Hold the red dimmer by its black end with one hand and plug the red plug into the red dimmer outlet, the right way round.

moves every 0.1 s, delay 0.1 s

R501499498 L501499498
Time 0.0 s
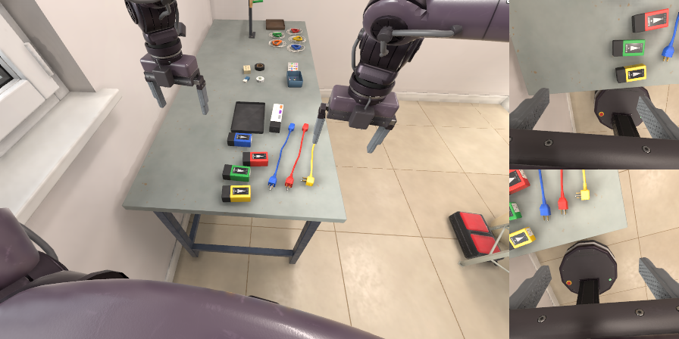C553 R549589334500600500597500475110e589507270 L453587365500600500597500475110e415505300

R501501498 L501500498
R500505499e498506502 L500504499e504506503
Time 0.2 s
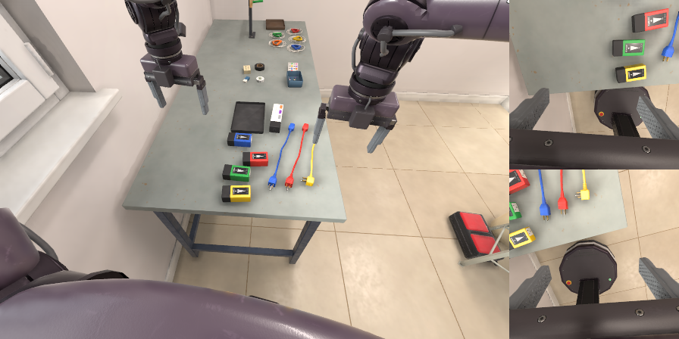C553 R549589334500600500597500475110e589507270 L453587365500600500597500475110e415505300

R500510499e498512502 L500510499e504512503
R501514499e498517502 L501515499e504517502
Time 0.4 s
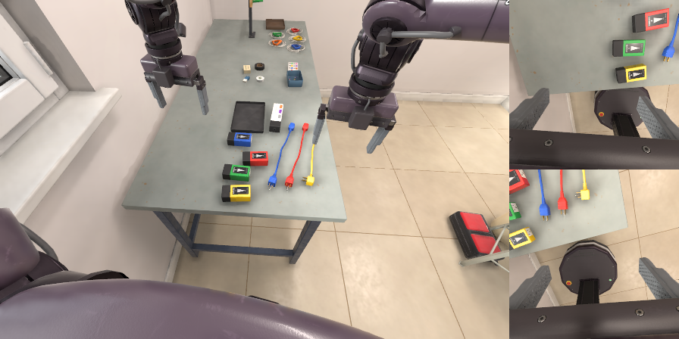C553 R549589334500600500597500475110e588506270 L453587365500600500597500475110e415504300

R501519499e498520502 L501518498e503520502
R501523498e499523503 L500522498e502523503
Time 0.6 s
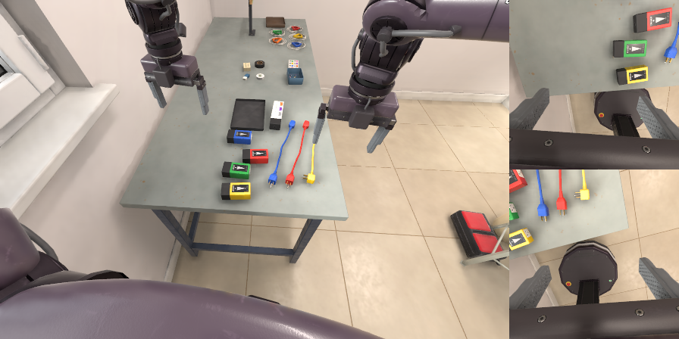C553 R549589334500600500597500475110e588507270 L453587365500600500597500475110e415505300

R500525498e500524503 L500524498e502523504
R500524498e500523503 L501524498e503522504
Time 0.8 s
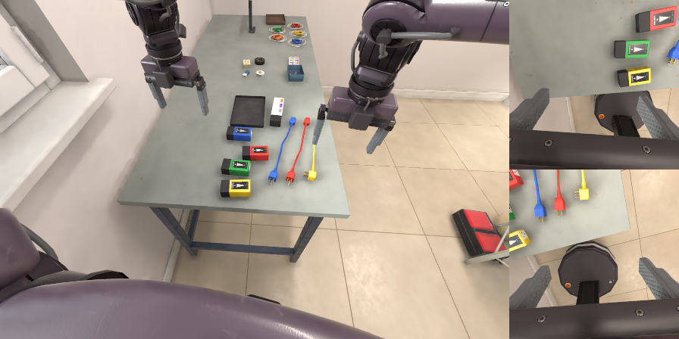C553 R549590334500600500597500475110e589507271 L453588365500600500597500475110e415506300

R501519498e499521502 L501519499e503521503
R501518499e498520502 L500518499e503520502
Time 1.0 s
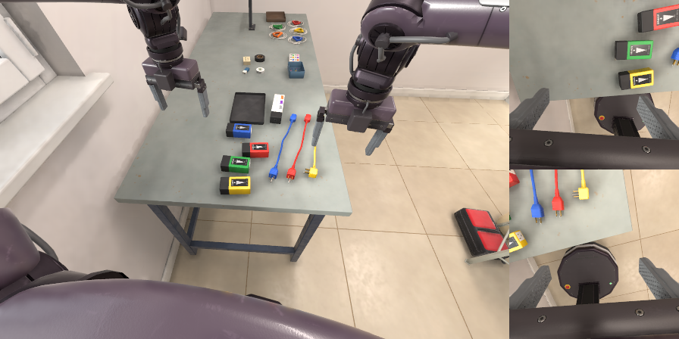C553 R549591334500600500597500475110e589507271 L453589365500600500597500475110e415505300

R500517499e498520502 L500517498e503520502
R500519498e498521502 L501518498e503520502
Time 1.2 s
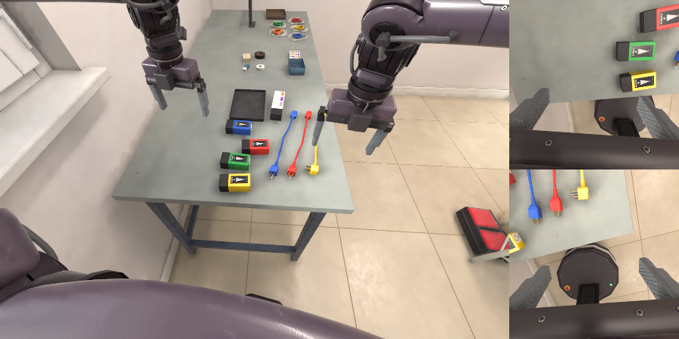C553 R549590334500600500597500475110e589508271 L453589365500600500597500475110e415506300

R501519498e498521502 L501518499e504520502
R501520499e498521502 L501520499e504521503
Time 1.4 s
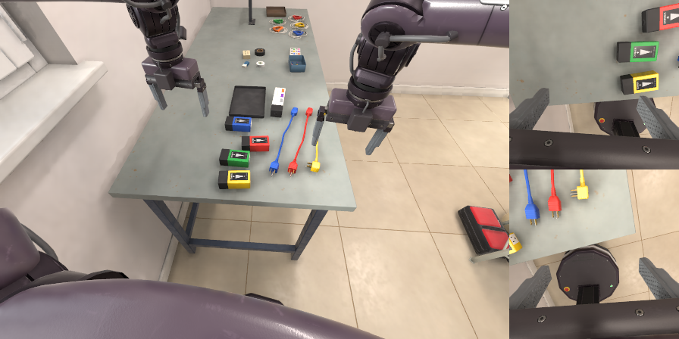C553 R549590334500600500597500475110e589508271 L453588365500600500597500475110e415506300

R501519499e498521502 L500519499e503521503
R500519498e499521502 L500519498e503521502
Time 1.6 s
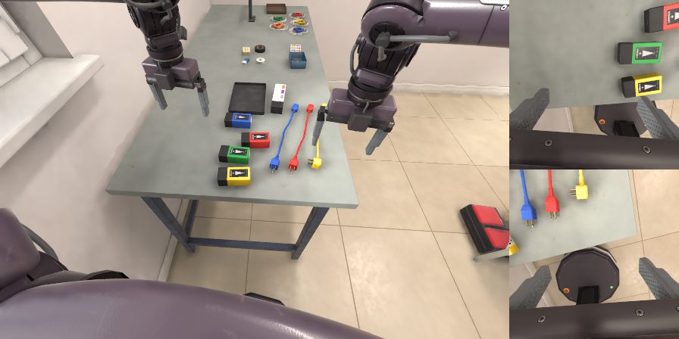C553 R549591334500600500597500475110e589507271 L453589365500600500597500475110e415505300

R500520498e499522502 L500519498e503521502
R501519499e498521502 L501518498e503521502
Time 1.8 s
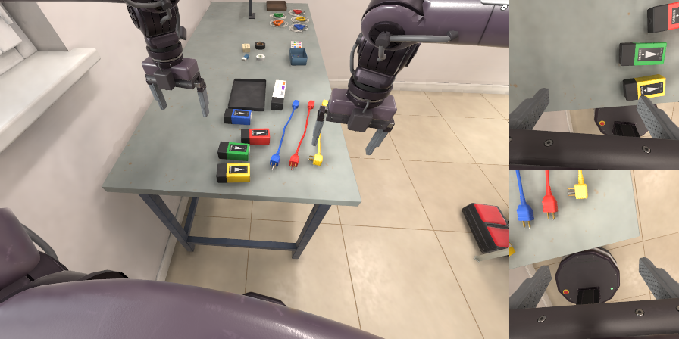C553 R549590334500600500597500475110e589507271 L453589365500600500597500475110e415505300

R501519499e498521502 L501518499e503521503
R500519499e498520502 L501519499e503521503
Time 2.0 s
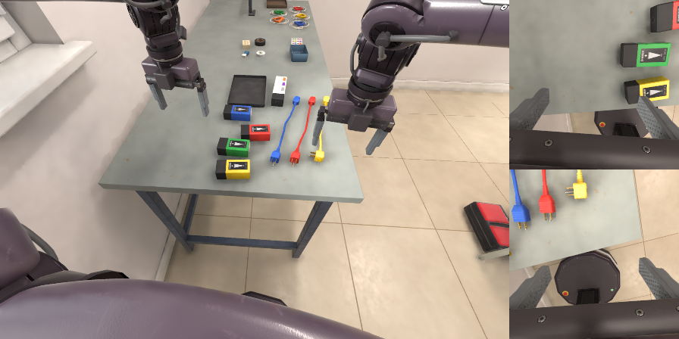C553 R549590334500600500597500475110e589507271 L453588365500600500597500475110e415505300

R500519498e498520502 L500519499e503520502
R501519498e499520502 L500519499e503520502
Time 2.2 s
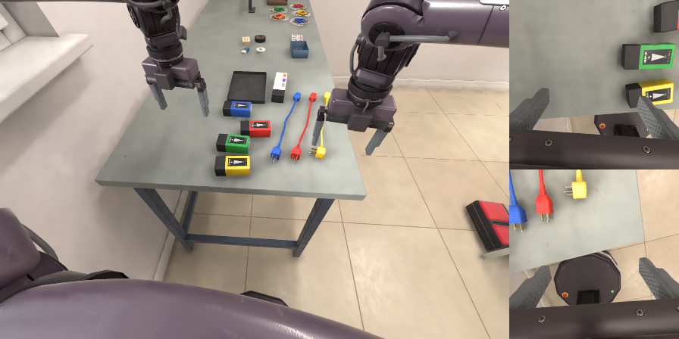C553 R549590334500600500597500475110e589508271 L453589365500600500597500475110e415506300

R501518499e499521502 L501518498e503520502
R500518499e498521502 L501518498e503520502
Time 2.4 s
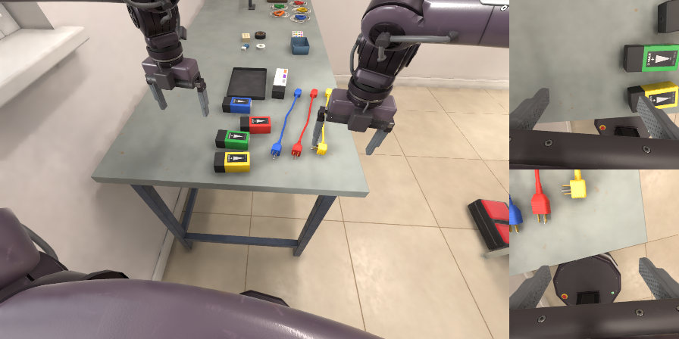C553 R549590334500600500597500475110e589508271 L453589365500600500597500475110e415506300

R500519499e498521502 L500518499e503521502
R500518498e498520501 L500517499e503520502
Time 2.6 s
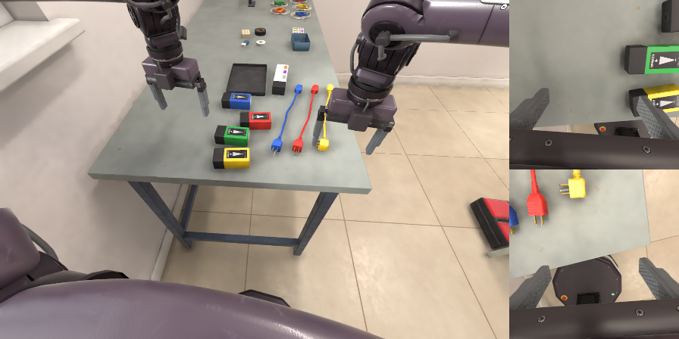C553 R549590334500600500597500475110e589507271 L453588365500600500597500475110e415505300

R501514499e497518500 L501514499e504518501
R501508499e497512500 L501508498e504513501
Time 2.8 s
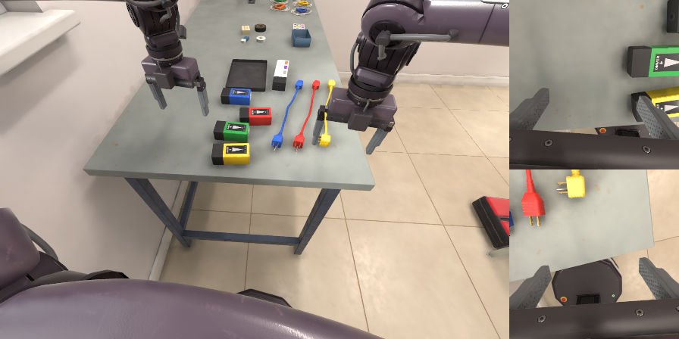C553 R549590334500600500597500475110e589506271 L453588365500600500597500475110e415505300

hold
R500500498
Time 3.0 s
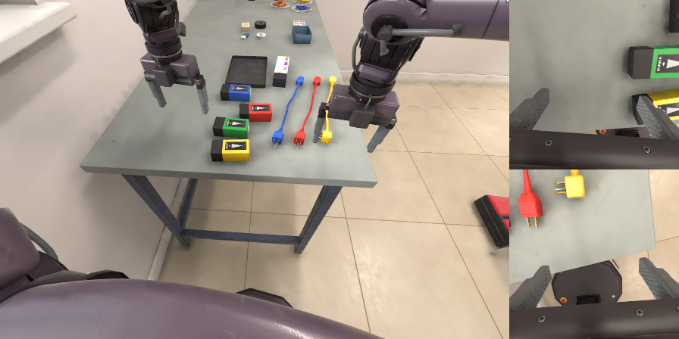C553 R549588334500600500597500475110e588506270 L453586365500600500597500475110e416505300

L500500499
hold
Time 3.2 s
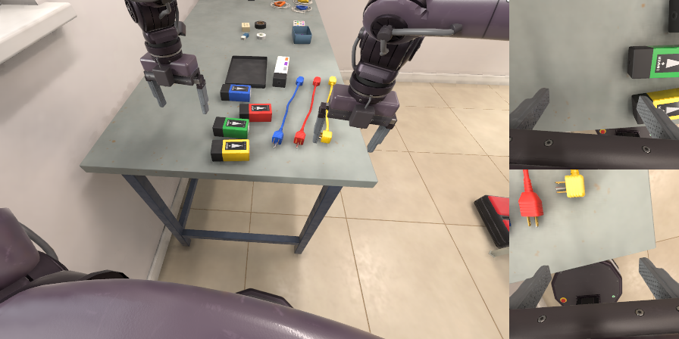C553 R549588334500600500597500475110e588507270 L453586365500600500597500475110e416505300

hold
R495503507500501500460 L505501501502504499460
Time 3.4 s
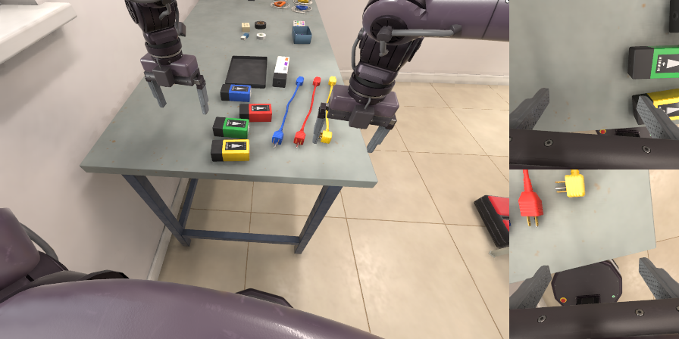C553 R549589334500600500597500475110e588507270 L453587365500600500597500475110e416505300

R489506516500502500460 L509502504504509498460
R483509523500502500460 L512504507505512498460
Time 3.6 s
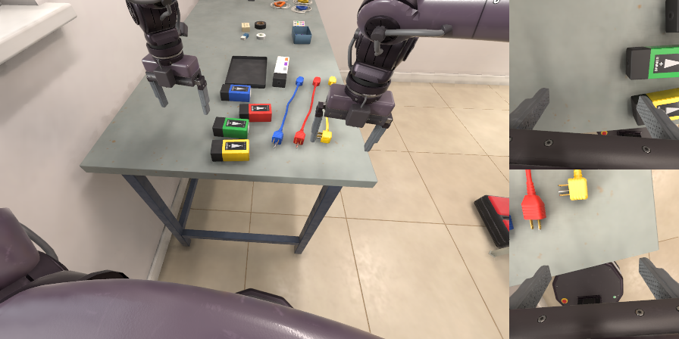C553 R546590338500600500597500474110e585508274 L455587367502600503595499469110e415505300

R479510527501503500500 L515505509506514497500
R478511530501503500500 L517504509507516496460e495510505
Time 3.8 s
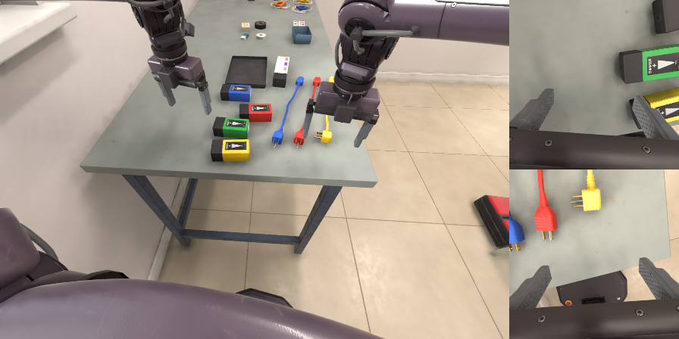C553 R542592344500600500596500472096e578510279 L458589369504600506591499459084e415506300

R478511530501503500460 L517504509508517496472e494512506
R480512527501503500469 L517504509508517496500e497508505
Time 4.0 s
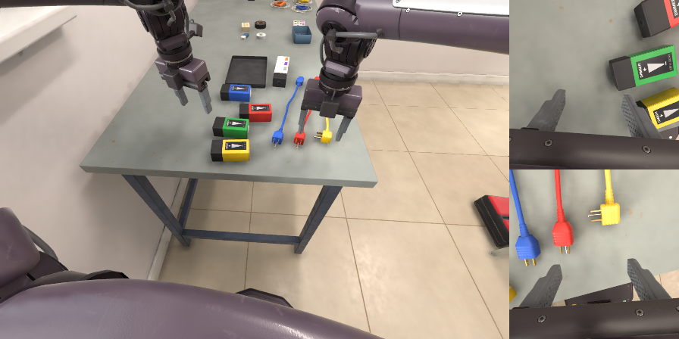C553 R538594349500600500595500470074e574511281 L461589370507599510587499450063e414507301

R484513522501503500500 L518504509507517496500e499506505
R489512514 L519503508506517495500
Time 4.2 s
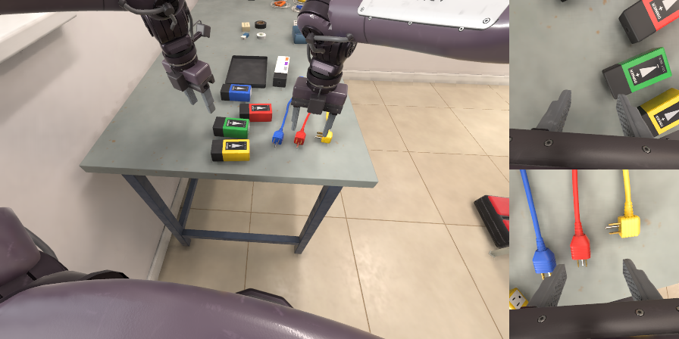C553 R534597355500600500595500468067e567515285 L465590373512598514579499439056e413509301

R494511507 L519503509506516494500
R498506502 L519504508506516494500
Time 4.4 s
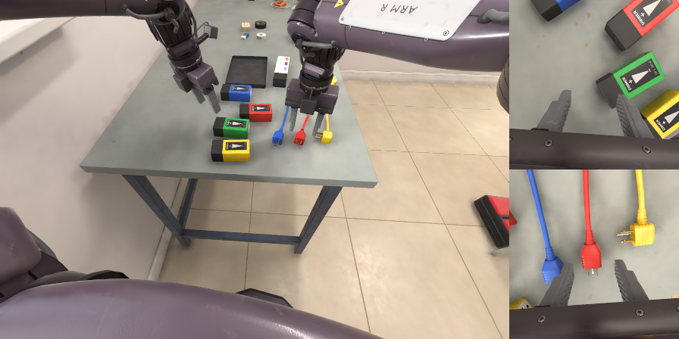C553 R531600358500600500594500467050e561519288 L470592375519597517569499427056e412511302

L519504508505517494500
R501499499 L519503508505517493500
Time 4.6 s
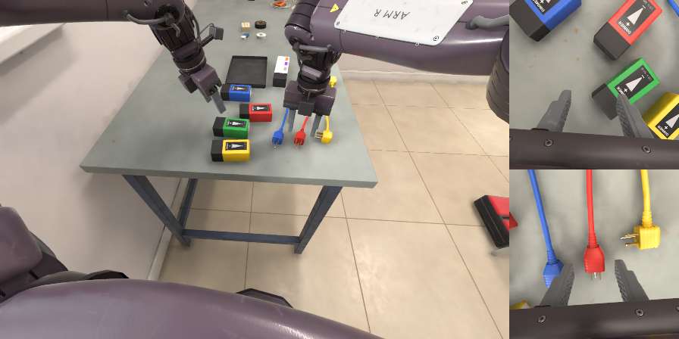C553 R531601358500600500594500467050e561519288 L473593377524595518561499421056e412511303

L519503508505517493500
L518504507504517493500
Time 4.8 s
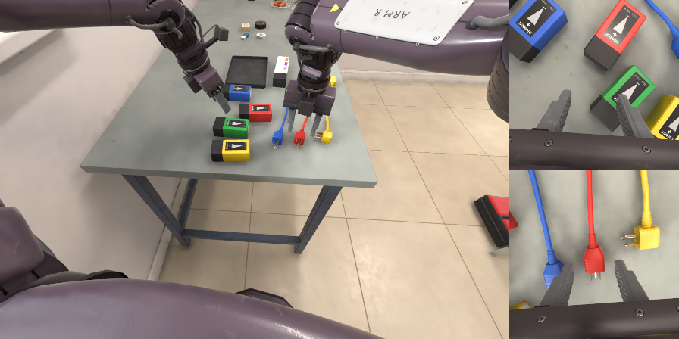C553 R531601358500600500594500467050e561519288 L478594380533593517547499412056e412514304

L518504506503517493500
L518503507503516492500
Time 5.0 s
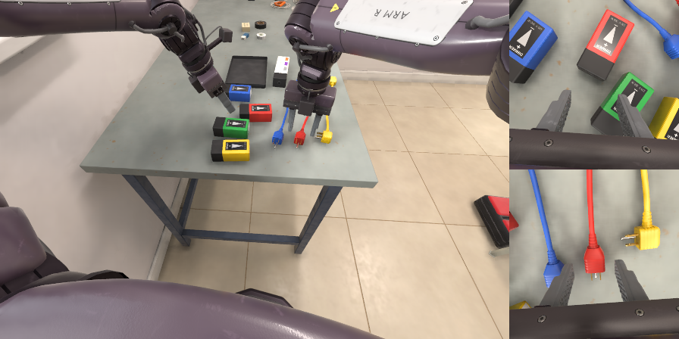C553 R531601358500600500594500467050e561519288 L481595381539591515538499408056e412515305

L519503507503516492500
L518503506502516492500
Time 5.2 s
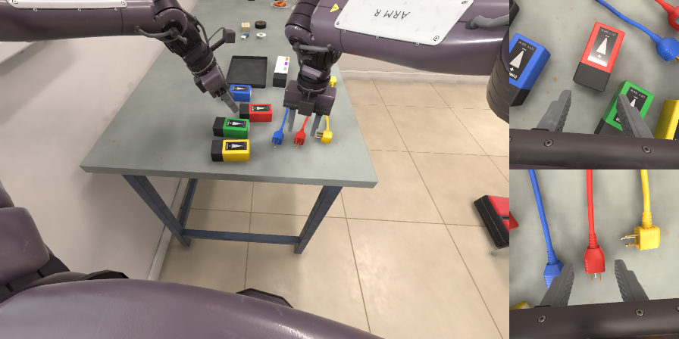C553 R531601358500600501594500467050e561519288 L485595382546588512526499404056e413517307

L517503505502515493500
L514503504502513494500
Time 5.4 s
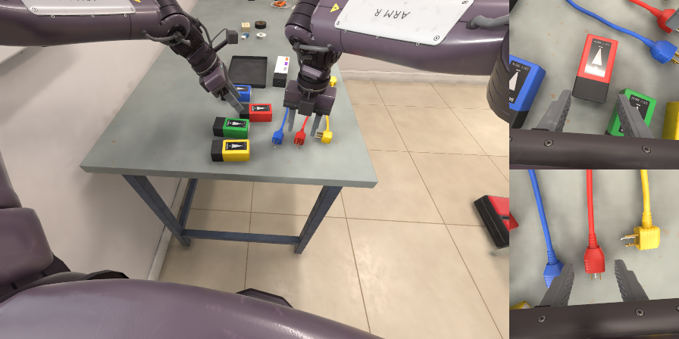C553 R531601358500600501594500467050e561519288 L489596384552585506514499401056e415519309

L511502503502510495500
L506500501501505497500
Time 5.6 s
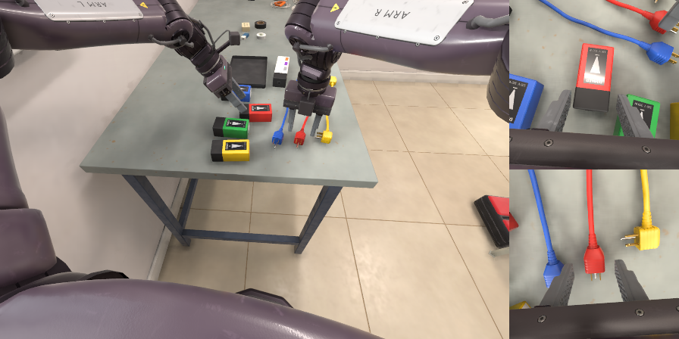C553 R531601358500600500594500467050e561519288 L492597385556582502503500400056e418522312

hold
hold
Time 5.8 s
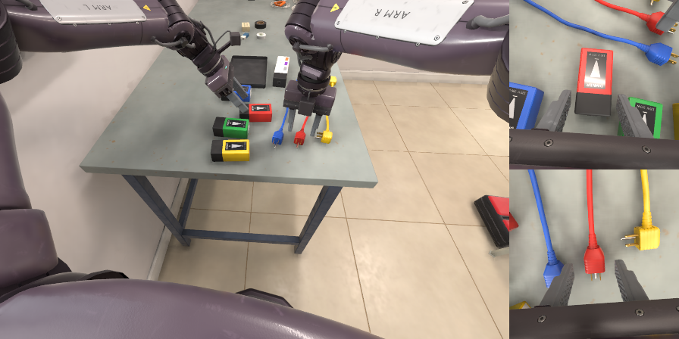C553 R531601358500600500594500467050e561519288 L493597385557582501502500400056e418522312

hold
hold
hold
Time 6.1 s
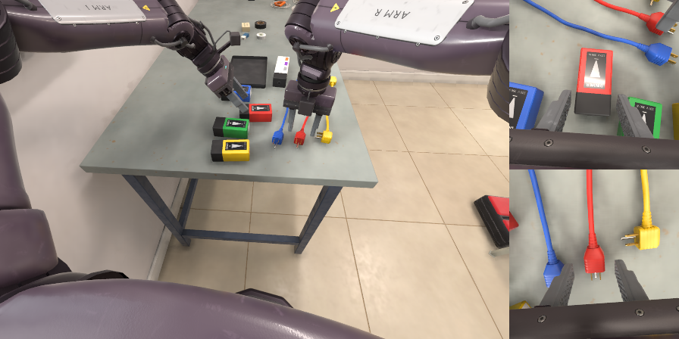C553 R531601358500600500594500467050e561519288 L492597385557582501502500400056e418522312

R501500497 L501499498
R502499497 L501498498
L501498498
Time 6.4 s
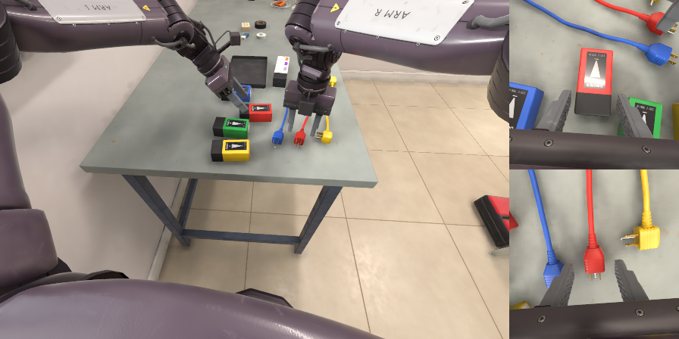C553 R531601358500600500594500467050e561519288 L493597385557582501502500400056e418522312

hold
hold
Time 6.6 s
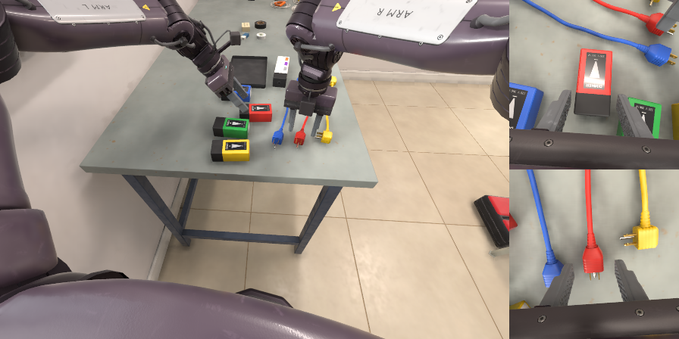C553 R532601358500600501594500467050e561519288 L493597385557582501502500400056e418522312

R500500498
R500502498 L500502499
R500507498500501501500 L500508499
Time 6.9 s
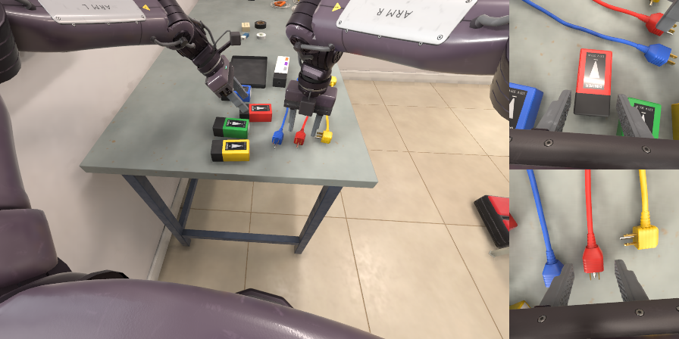C553 R531601358500600501594500467050e561519288 L493597385557582501502500400056e418522312

R500512498 L500514500500501500500
R500515498 L501518500
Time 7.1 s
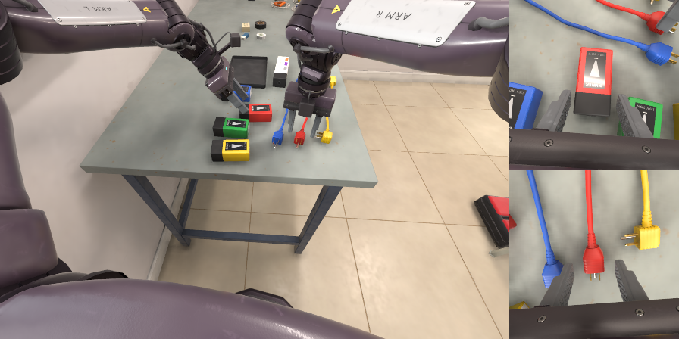C553 R531602358500600500594500467050e562520289 L493599385557582501502500400056e418523313

R500515499500500500500 L501518499
R500513498 L500516498
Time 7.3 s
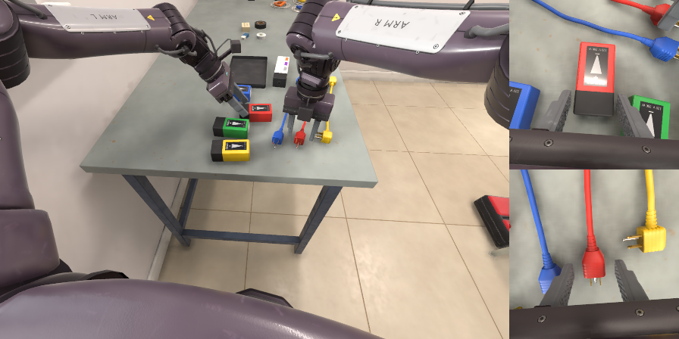C553 R531606358500600500594500466050e563522289 L493603386557582501501500400056e419524313

R501508498 L500510498
R501503498
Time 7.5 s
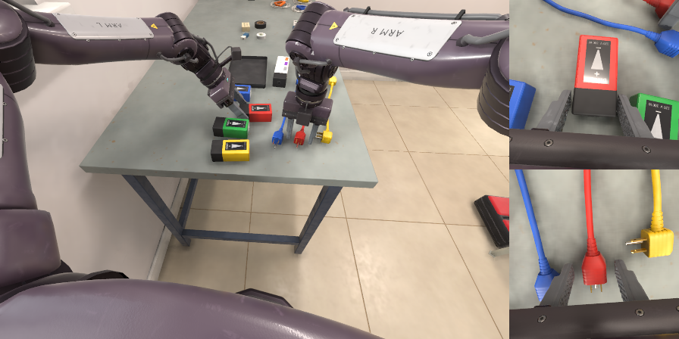C553 R531609358500600500594500466050e563524290 L493607385557582501501500400056e419527314

hold
hold
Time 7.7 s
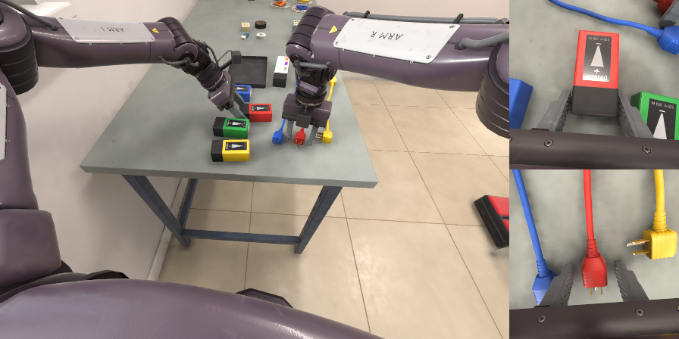C553 R531610358500600500594500466050e563524290 L493608385557582501501500400056e419527314

R501499499500500500460 L500499499500500500460
R501499499500500500460 L500499499500500500460
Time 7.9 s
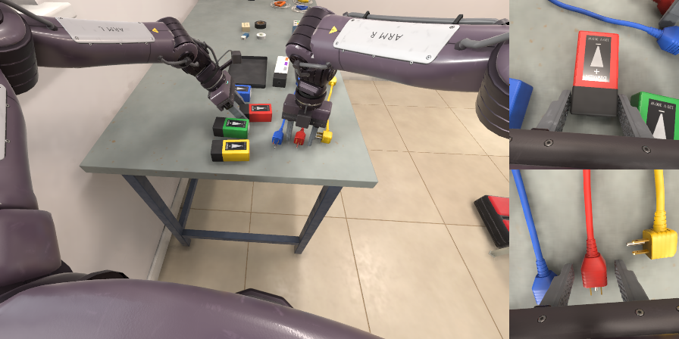C553 R531610358500600500594500466050e563524290 L493608385557582501501500400056e419527314

R501499498500500500460 L501499499500500500460
hold
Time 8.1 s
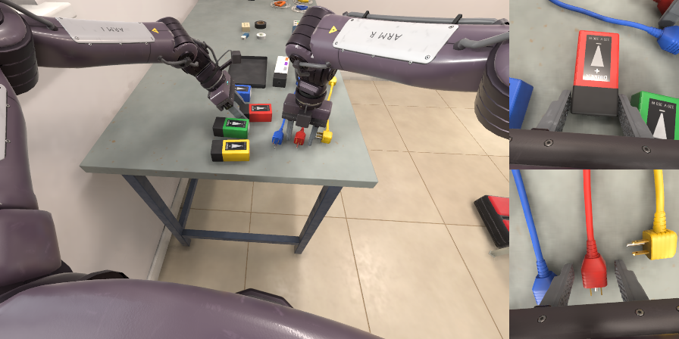C553 R531610358500600500594500466039e563524290 L493608385558582501501500400050e419527314

R500499498500500500461 L501499499500500500490
L500499499500500500490
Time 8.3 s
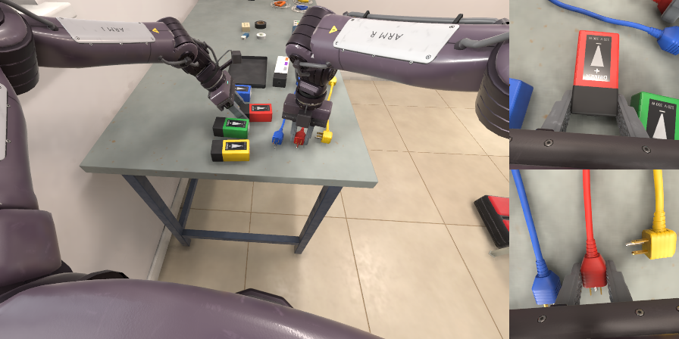C553 R531610358500600500594500466027e563524290 L493608386558582501501500400049e419527314

L500499498500500500490
hold
hold
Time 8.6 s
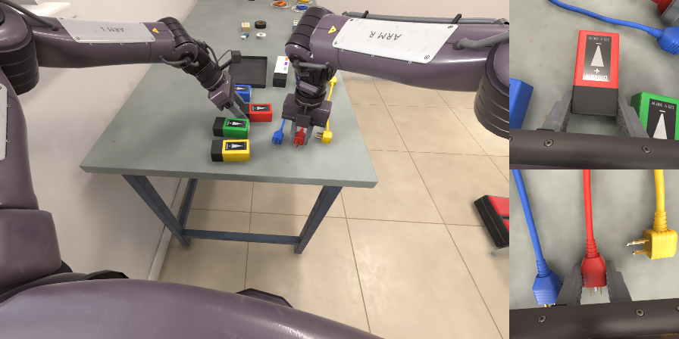C553 R531610358500600500594500466027e563524290 L492608385558582501501500400049e419527314

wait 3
R501489498 L501490499
R501476499e492489496 L501480498
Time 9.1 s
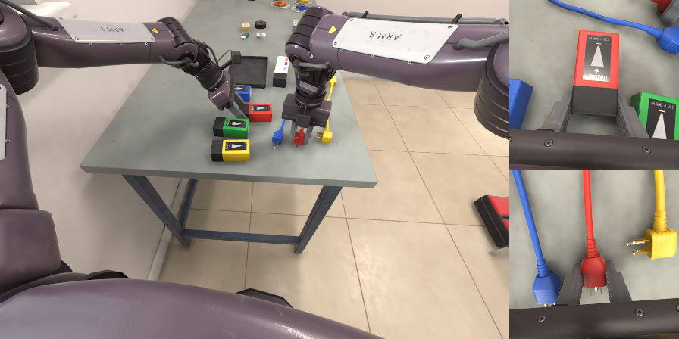C553 R531609358500600500594500466027e563523290 L492608385557582500501500400049e419526314

R501465498e489484494 L502473495501498500500
R501459497e486484493 L503472489500495500500
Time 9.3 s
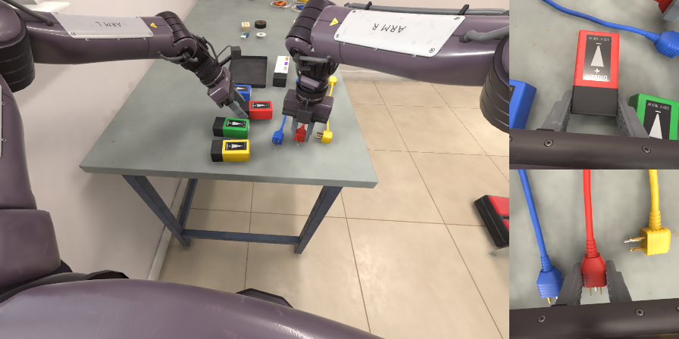C553 R531605358500600500594500466027e562521289 L493604385557582501501500400049e419525313

R501456498e482485493 L506473482500491500500
R501456499e478484492 L508477475500488500500
